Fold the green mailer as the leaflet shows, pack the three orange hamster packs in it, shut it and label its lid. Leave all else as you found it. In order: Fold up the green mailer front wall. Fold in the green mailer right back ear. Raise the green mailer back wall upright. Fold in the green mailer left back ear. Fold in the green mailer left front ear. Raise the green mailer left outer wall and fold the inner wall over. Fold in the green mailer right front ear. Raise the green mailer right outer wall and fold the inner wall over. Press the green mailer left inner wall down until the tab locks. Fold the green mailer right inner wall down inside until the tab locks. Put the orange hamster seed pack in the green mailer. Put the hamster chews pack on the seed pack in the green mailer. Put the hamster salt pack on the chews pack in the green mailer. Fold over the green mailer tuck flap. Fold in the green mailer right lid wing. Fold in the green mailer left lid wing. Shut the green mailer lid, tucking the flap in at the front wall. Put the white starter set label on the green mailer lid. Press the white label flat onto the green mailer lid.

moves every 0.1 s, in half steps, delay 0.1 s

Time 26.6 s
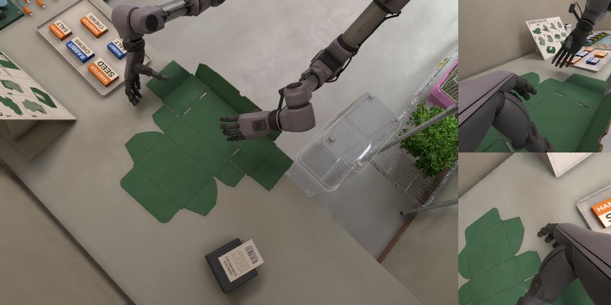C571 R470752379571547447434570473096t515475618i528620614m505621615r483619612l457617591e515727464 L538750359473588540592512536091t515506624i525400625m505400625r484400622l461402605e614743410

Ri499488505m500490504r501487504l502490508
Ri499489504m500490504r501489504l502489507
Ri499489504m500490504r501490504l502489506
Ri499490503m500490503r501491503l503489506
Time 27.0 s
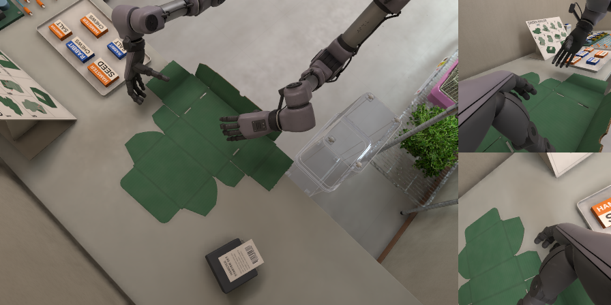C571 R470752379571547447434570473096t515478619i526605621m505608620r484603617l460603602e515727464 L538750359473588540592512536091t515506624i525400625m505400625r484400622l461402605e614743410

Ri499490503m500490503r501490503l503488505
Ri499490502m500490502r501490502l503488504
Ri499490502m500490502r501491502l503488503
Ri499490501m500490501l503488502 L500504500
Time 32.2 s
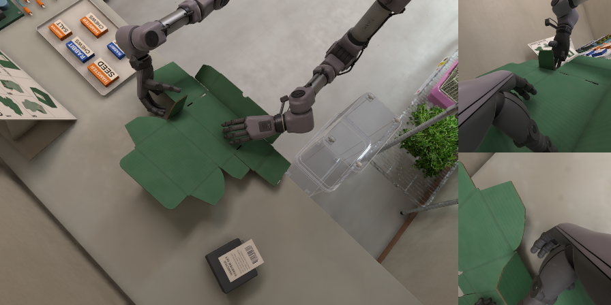C571 R481755369582535455448576463091t515478619i524584625m505584625r486587622l475529575e516723456 L541771359445583510582550528092t517507625i525400625m505400625r484400622l461402605e632751425

hold
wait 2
R498498496 Lr501507501
hold
R497498498
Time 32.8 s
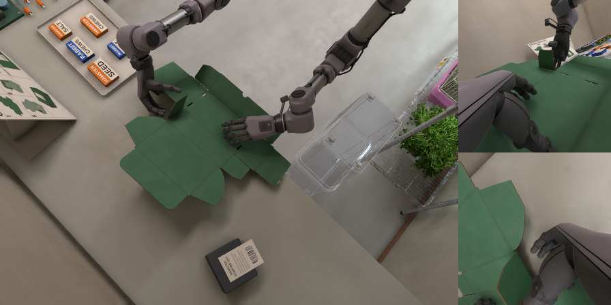C571 R482755369582535455447576463091t515478619i524584625m505584625r486587622l475529575e516723457 L541771359445583510582550528092t517507624i525400625m505400625r484400622l461402605e632751425

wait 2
R506504485500494497500 L494526498t485492500i500498500m500498500r501505501l500499500
R517510470496490495500 L496526499
R529504461496488495500
R535496466498488499500 Lt485493500
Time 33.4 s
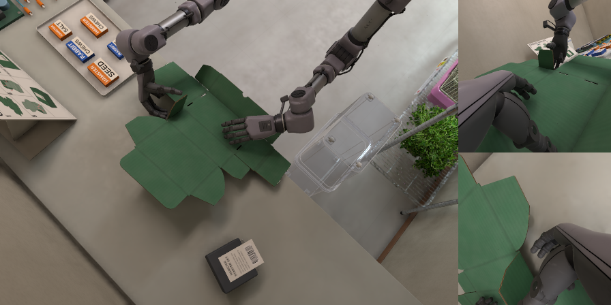C571 R483756366585533458450577460091t515478619i524584625m505584625r486587622l475529575e515720454 L541771359445583510582550528093t517507625i526398625m505399625r484399622l461402605e632751426

R527486480495488506500 L496524499499504502500r500505501
R516486495489488512500 L496524499503504500500
R509498504481488518500 L492522497513504490500t484495499r500504501
R506508505472486524500i500501500 L491520496521504478500t485495499
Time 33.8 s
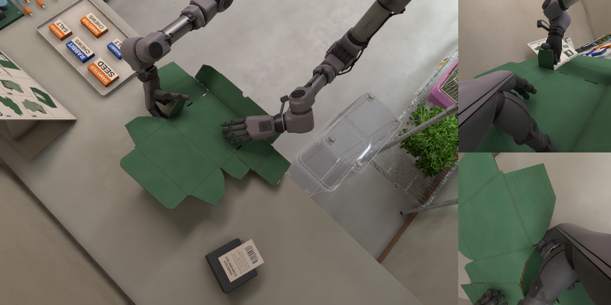C571 R489755362587534465452574452091t515478619i524584625m505584625r486587622l475529575e517718450 L541771359446583511582549529093t517506625i526398625m505399625r484399621l461403606e632751425

R510516507469486532500 L489518494525504473500t486496499
R516520509467488541500i500499500 L490518493529504471500t487497499
R522526514462492541500i500495500 L490518493534504468500r500505502
R528534516454496538500i499492500 L492518494533504465500t493498499
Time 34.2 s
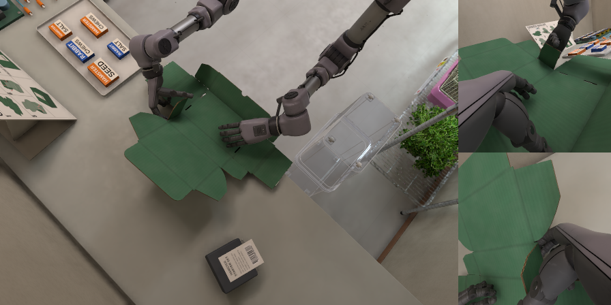C571 R491759364581547464442549434093t515478619i524588625m505584625r486587622l475529575e524728457 L539771359461588527589528536092t510505624i526398625m505399625r484399621l461403606e624749419

R533538519447500535500i499489501 L494516498531504468500t495498499r500503502
R536534519443500530500 L497514500526504475500t498499500
R530524517447500528500i499490500 L500514503519504482500t505501501r500500501
R525516513451498529500i499494500 L502516507512502487500t509503501
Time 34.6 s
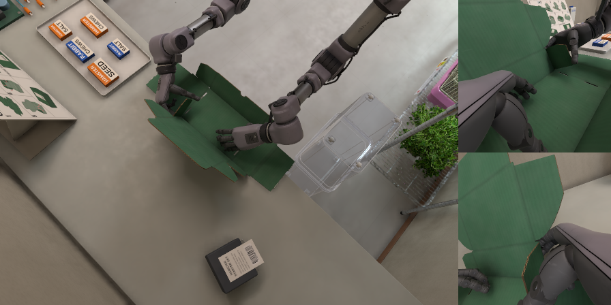C571 R495766367568549446435506424090t515478619i524582626m505584625r486587622l475529575e536742471 L538771357479587544592503538091t504504624i526398625m505399625r485402622l461403606e615744410

R522514511458498526500i500499499 Lt509503500r500497501
R518516509463498523500t500504502i500504499 L506520509r500496500
R514520508476498515500t500508503i501508499 Lr500496500
R510522510t499510504i501508499 Lr500495500
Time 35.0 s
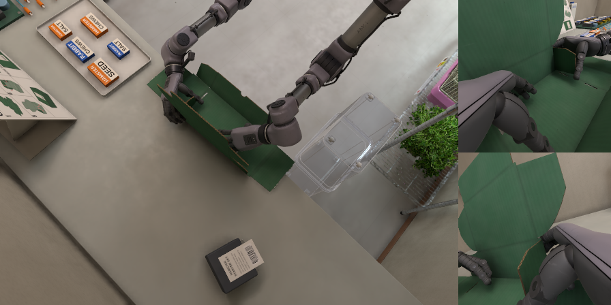C571 R499768368559542432438469427091t516477619i524582625m505584625r486587622l475529575e539746479 L538771357482587546593499538095t514508624i526398625m505399625r485402623l461403606e614743409

R510526510t497510503i500505500
R509528512i500498501 Lr499494499
R510532513 Lr499493499
R512536514t493489495i499490501l500501499 Lr499492499
